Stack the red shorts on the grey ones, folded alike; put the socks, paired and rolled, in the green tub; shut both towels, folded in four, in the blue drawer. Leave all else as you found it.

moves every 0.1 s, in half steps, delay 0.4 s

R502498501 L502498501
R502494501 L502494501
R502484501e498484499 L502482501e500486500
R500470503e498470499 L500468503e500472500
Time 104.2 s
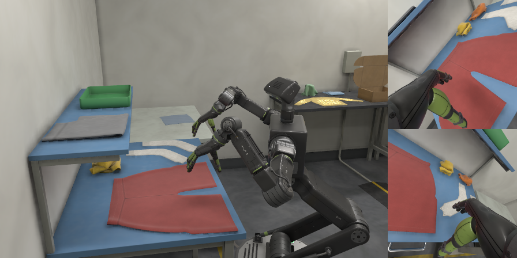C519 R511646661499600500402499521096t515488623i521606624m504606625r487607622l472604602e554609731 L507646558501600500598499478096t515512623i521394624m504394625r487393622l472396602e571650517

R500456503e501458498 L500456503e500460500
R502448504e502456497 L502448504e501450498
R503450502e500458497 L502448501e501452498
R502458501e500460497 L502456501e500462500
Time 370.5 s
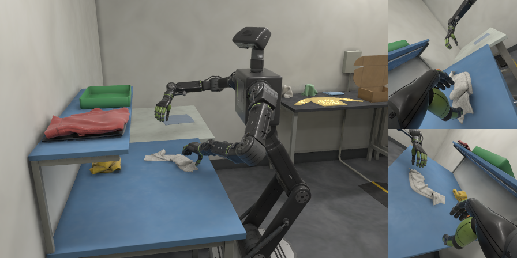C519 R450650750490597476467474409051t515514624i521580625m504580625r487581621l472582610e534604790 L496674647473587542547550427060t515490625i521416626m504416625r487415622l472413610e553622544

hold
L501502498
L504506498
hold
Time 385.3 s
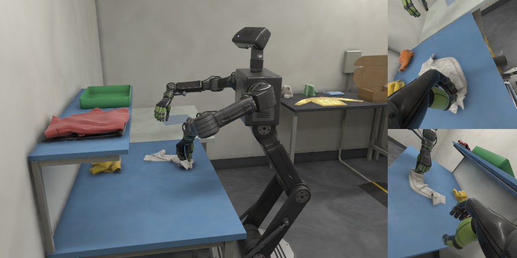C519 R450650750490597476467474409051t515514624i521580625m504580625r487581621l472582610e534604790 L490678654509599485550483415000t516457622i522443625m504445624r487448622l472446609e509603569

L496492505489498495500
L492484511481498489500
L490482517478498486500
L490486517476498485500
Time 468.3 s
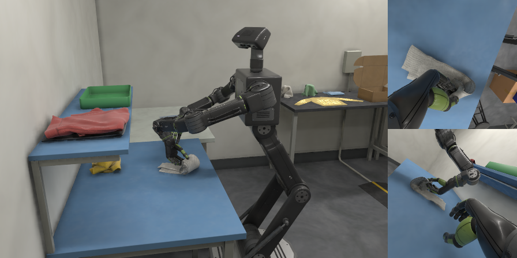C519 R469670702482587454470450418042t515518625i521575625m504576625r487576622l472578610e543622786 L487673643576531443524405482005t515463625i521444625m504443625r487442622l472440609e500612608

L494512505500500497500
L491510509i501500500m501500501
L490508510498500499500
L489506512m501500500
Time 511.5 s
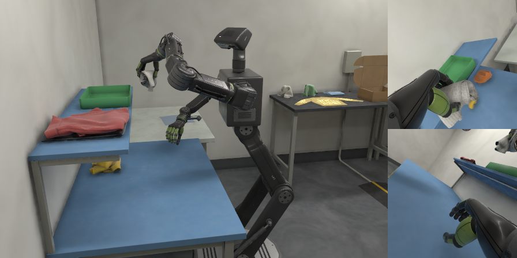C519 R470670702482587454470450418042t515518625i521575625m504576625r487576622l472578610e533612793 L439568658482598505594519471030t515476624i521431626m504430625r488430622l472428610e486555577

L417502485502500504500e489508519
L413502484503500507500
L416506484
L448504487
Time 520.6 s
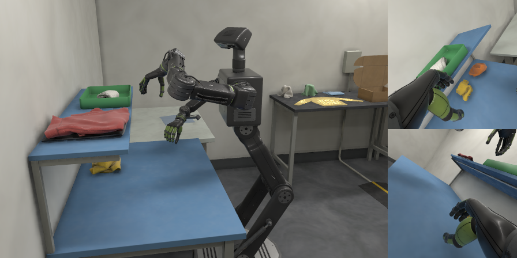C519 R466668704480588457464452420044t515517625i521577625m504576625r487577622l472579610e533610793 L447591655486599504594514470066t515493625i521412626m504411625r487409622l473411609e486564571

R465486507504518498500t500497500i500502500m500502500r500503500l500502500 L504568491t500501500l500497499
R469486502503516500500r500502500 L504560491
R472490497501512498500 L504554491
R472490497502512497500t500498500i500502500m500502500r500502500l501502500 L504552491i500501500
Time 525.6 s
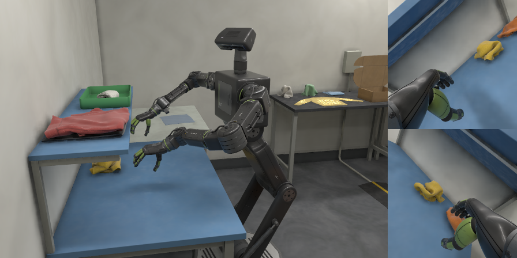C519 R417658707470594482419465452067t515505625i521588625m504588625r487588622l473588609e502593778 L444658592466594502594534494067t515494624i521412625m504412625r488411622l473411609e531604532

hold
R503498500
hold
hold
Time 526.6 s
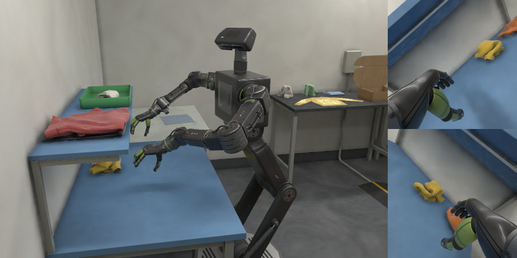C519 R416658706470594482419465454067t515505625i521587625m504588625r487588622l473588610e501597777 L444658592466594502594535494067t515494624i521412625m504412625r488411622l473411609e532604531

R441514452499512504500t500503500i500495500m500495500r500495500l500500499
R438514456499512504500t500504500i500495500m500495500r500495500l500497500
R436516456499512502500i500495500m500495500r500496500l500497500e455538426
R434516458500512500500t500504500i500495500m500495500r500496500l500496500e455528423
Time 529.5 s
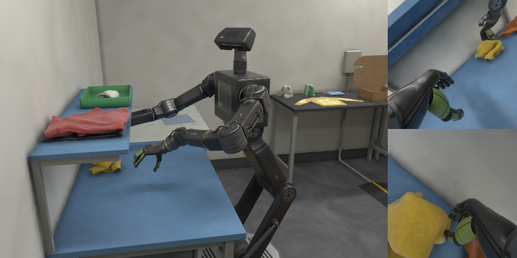C519 R366678668489599497403488477031t515524624i521570625m504570625r487570622l472573609e462623710 L444658591466594502594534494067t515494624i521412625m504412625r488411622l473411609e532604531

hold
hold
R504498501
hold
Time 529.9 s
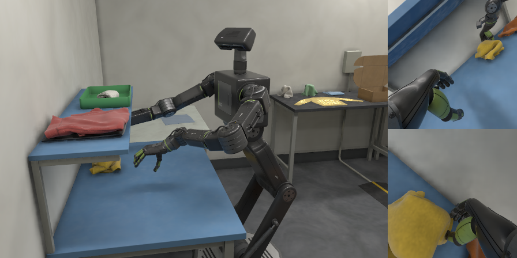C519 R365681667495600499403495477031t515524624i521569625m504570625r487570622l472573609e461619704 L444658591466594502594535494067t515494624i521412625m504412625r488411622l473411609e532604531

R506496502
hold
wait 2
R504500501
R504502501
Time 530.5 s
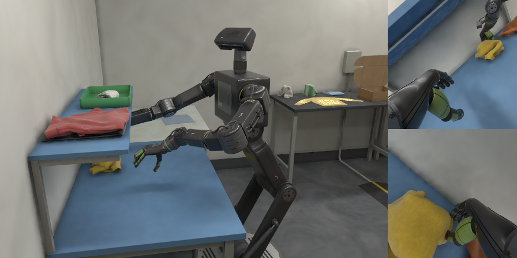C519 R365681667495600499403495477031t515524624i521569625m504570625r487570622l472573609e461620705 L444658591466594502594534494067t515494624i521412625m504412625r488411622l473411609e532604531

hold
hold
hold
R503500500
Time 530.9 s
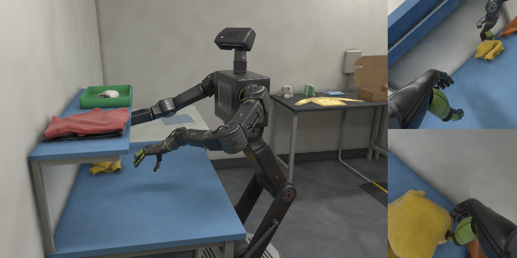C519 R366681667495600499403495477031t515524624i521569625m504570625r487570622l472573609e461620705 L444658591466594502594534494067t515494624i521412625m504412625r488411622l473411609e532604531

R503502500
R504500501
hold
hold
hold
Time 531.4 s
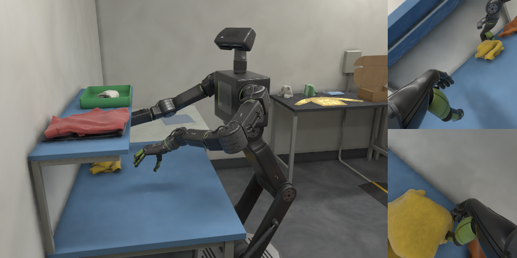C519 R366682667495600499403495477031t515524624i521569625m504570625r487570622l472573609e461620704 L444658591466594502594535494067t515494624i521412625m504412625r488411622l473411609e532604531

R503498502
R503500502
R503502500
hold
R504498501
hold
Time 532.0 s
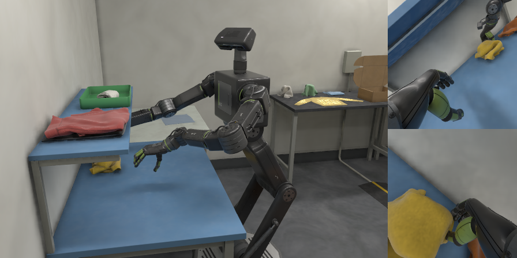C519 R366682667495600499403495477031t515524624i521569625m504570625r487570622l472573609e461620704 L444658591466594502594535494067t515494624i521412625m504412625r488411622l473411609e532604531

hold
hold
R504500501
R504504501
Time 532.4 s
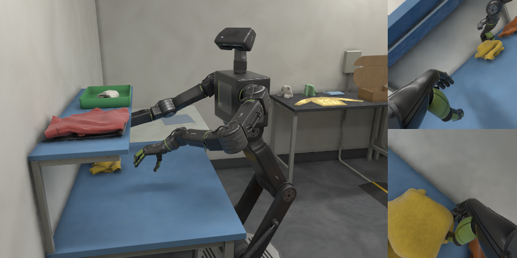C519 R365683667495600499403495477031t515524624i521569625m504570625r487570622l472573609e461620703 L444658591466594502594535494067t515494624i521412625m504412625r488411622l473411609e532604531

hold
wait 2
Rr500496500l500495500
Rt501512497i500494499m500497499r500494500l500494500
Rt502524493i499487497m501493498
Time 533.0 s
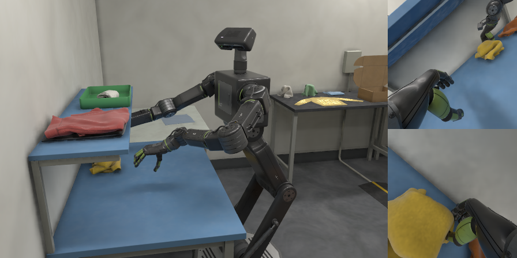C519 R366683667495600499403495477031t515524624i521569625m504570625r487570622l472573609e461620703 L444658591465594502594535494067t515494624i521412625m504412625r488411622l473411609e532604531

Rt503532488i499483495m501491497
Rt502521492i499488496r500497500l500497500
Rt501505499i500496499m500496500r500496500l500496500
Rt500498502i500497500m500500501l500496500
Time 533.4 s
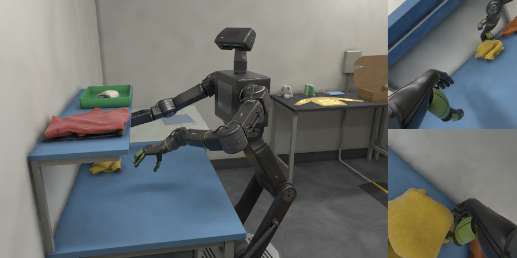C519 R366683667495600499403495477029t515525624i521569625m504570625r487567622l472569609e461620703 L444658591466594502594535494067t515494624i521412625m504412625r488411622l473411609e532604531

Rt500495503i500499501r500497500l500497500
Rt499494503m500501501r500498500l500498500
Rt499493502i500501500r500500501l501500500
Rt499490503i500504501m499503502r500504500l500504500
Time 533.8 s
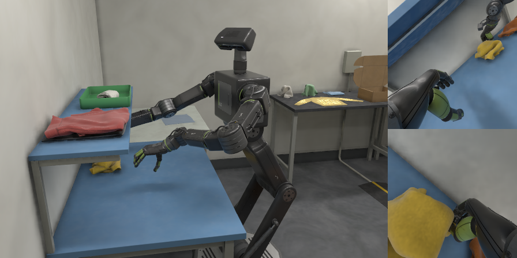C519 R366684667495600499403495477001t516545619i520560623m505561623r487563622l472565609e461620703 L444658591466594502594534494067t515494624i521412625m504412625r488411622l473411609e532604531

Rt499488503i501506501m499504501r500506500l500506500
Rt499489502i501506501
Rt500491502i501505501l500503500
Rt500495501i500501500m500499500r500499500l500499500
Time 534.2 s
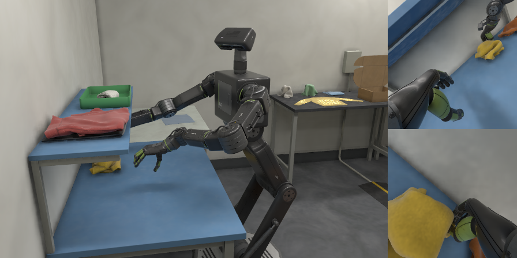C519 R366683667495600499403494477007t516539622i520560624m505562624r487560622l473562609e461620703 L444658591466594502594535494067t515494624i521412625m504412625r488411622l473411609e532604531

Rt501504500i500498500r500495500l500495500
R506500502t501514496i499493498m501496499
Rt502523493i499489497m501495498
Rt503525490i499487496m500493498r500498500l500498500
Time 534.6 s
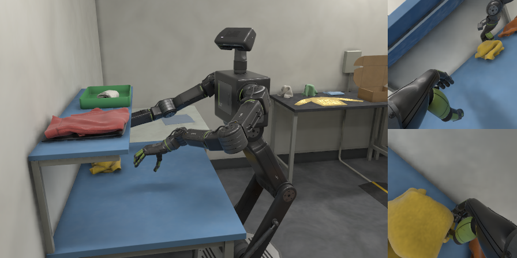C519 R365683667494600499403494477021t515530624i521566625m504566625r487566622l472568609e461620703 L444658591466594502594535494067t515494624i521412625m504412625r488411622l473411609e532604531

R502496501t504529484i499484493m500491496
Rt504526485i499483493m500492497r500498500l500498500
R504494501t504526484i500481492m500493497r500497500l500498500
R504492501t504524486i500480492l500498500
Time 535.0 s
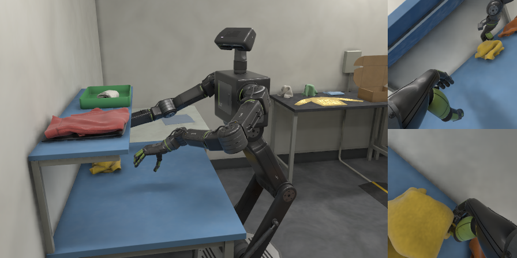C519 R366683667495600499403495477002t516544620i521559624m505562624r487561622l472563609e461620703 L444658591466594502594534494067t515494624i521412625m504412625r488411622l473411609e532604531

Ri500479491m501493497r500497500l500497500
Rt503521487i499479491m501493498
R504494501i501479491r500497500l501497500
Ri501478491
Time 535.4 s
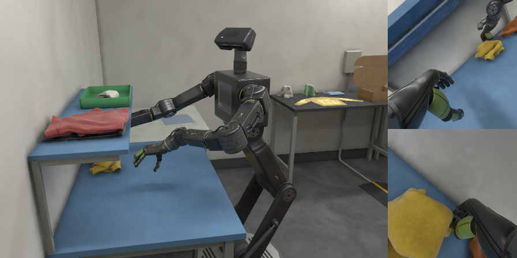C519 R366683667495600499403495477000t518553617i521560624m504557622r487558622l472561609e461620703 L444658591466594502594535494067t515494624i521412625m504412625r488411622l473411609e532604531

Rt502519488m500497499r500498500l500498500
Rt499485509i496500502m499502504r500494500l500495500
Rt501485509m500502504l500495500
Rt501487508i501496500m500500503r500494500l500494500
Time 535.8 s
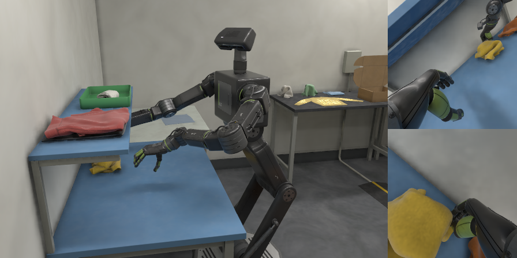C519 R366682667495600499403495477000t518556616i523559624m505551621r487556622l472558609e461620704 L444658591466594502594534494067t515494624i521412625m504412625r488411622l473411609e532604531

Rt500490506i500490499m500498502l500495500
Rt500491505m500497501
Rt500492504i499489498m500497501
Rt501498500i498486496m501498499
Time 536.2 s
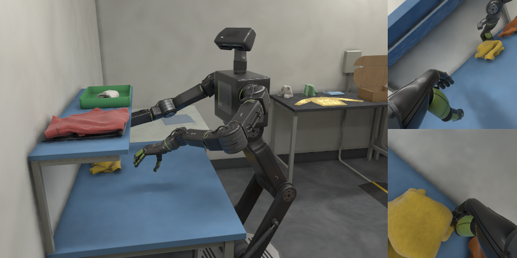C519 R366682667495600499403495477000t515555619i521560627m504551624r487550622l472553610e461620704 L444658591466594502594534494067t515494624i521412625m504412625r488411622l473411609e532604531

Rt503516491i497478491m501494496
Rt505530481i496470486m501490493
R503496502t505531480i498469486m501490494
R509484509497500510500t504526485i501471488m501492495
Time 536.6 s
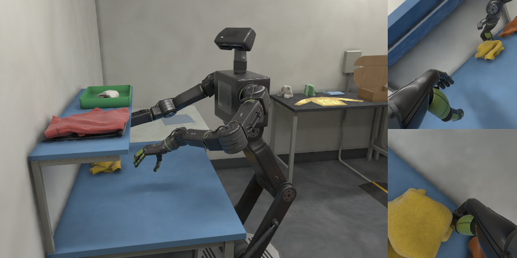C519 R366682667495600499403495477000t515552622i522558628m504547626r487548622l472549610e461620704 L444658591466594502594534494067t515494624i521412625m504412625r488411622l473411609e532604531

R517470514495500521500t503520489i497475490m500493496
R524466522494500525500t503517491i496479491
R528464523494498525500t504514492i497483492m502495497
R532466521492498524500t503513493i496483493
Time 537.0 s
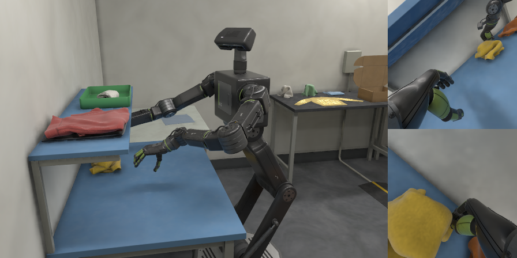C519 R365682667494600499403494477000t515554621i523556627m505546625r487547622l472548610e461620704 L444658591466594502594534494067t515494624i521412625m504412625r488411622l473411609e532604531

R533466519492500524500t500491503i498497499m500503501r500503500l500504500
R538466520494500525500t501490502i501496499m499503501
R542466520495500524500t500488502i501497499m499504501
R531476515496500516500t499490502i500496499
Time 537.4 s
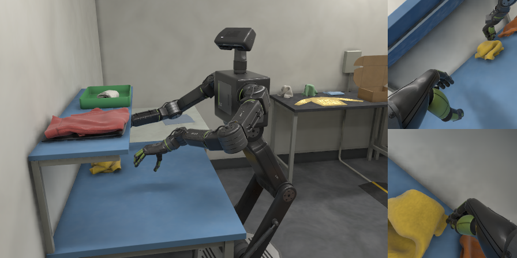C519 R370675671475597495406475477000t514555620i521553626m504547625r487547622l472548610e468628721 L444658592466594502594535494067t515494624i521412625m504412625r488411622l473411609e532604531

Rt499493502i500496499m499504502
Rt499494501m499504502
Rt498493501
Ri499498499
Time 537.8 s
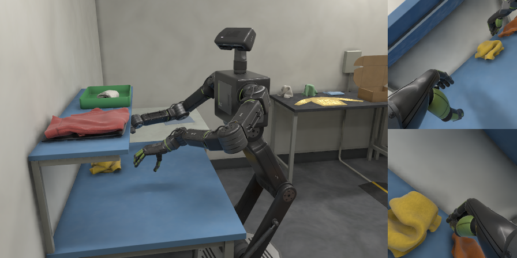C519 R377668676458590490412457479000t515552620i523554627m504546624r487550622l472552610e477634734 L444658591466594502594534494067t515494624i521412625m504412625r488411622l473411609e532604531

Ri500498499
Ri500499500
Rt498494501
R503500500t497494501i500501500
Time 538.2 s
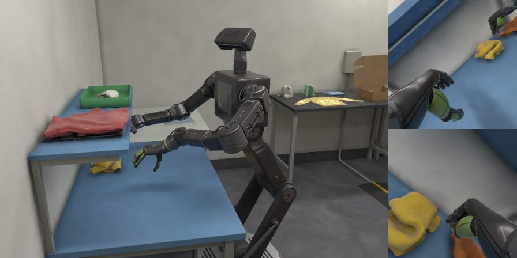C519 R377667676457590490413456479000t515551619i524553626m504546624r487550622l472552610e479635736 L444658591466594502594534494067t515494624i521412625m504412625r488411622l473411609e532604531

Rt497493501m499505503
Ri501501500
hold
R500498500t496493501i502503501m498506503r500501500l500501500
R495500496500500497500t496490502i501506502m498508503r500503500l500503500
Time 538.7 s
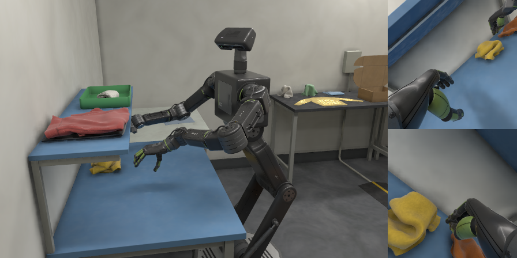C519 R377667676457590490413456479000t515550618i524552626m504545623r487550622l472552610e479635736 L444658592466594502594535494067t515494624i521412625m504412625r488411622l473411609e532604531

R492500494502500494500t496483502i502512502m498513503r500508500l500505500
R490502493502500494500t496483502i500511502r500506500l500507500
R490502493502500494500t499487502i499511502m500511501r500508500l501508500
R493502493502500494500t501494502i499511501m500508500l500507500
R490502493502500494500t502495502i499508499m501508499r500508500l500507500
